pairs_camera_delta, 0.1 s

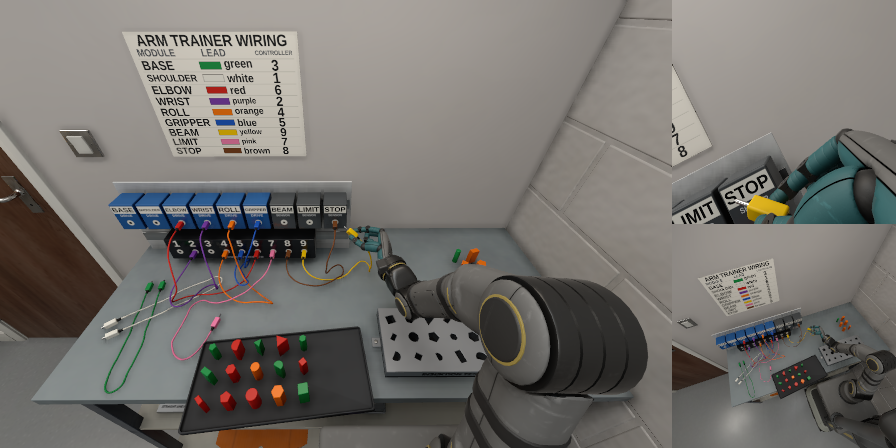R 48 27 667, -84 -22 50, 48 -72 49, 2, tips 14 29 104, 13 51 105, 5 38 54. Base. Camera 667, 0 -77 -63

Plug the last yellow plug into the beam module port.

position x=+1 y=+0 z=+0 rotation rx=+0.0 ry=+0.1 rz=-0.1 grip=-2 thumb thumb_x=+0 thumb_y=+6 thumb_z=-2 index index_x=+1 index_y=-7 index_z=-2 middle middle_x=+0 middle_y=+0 middle_z=+0 | base forward=-3 left=+20 turn_left=+0.0
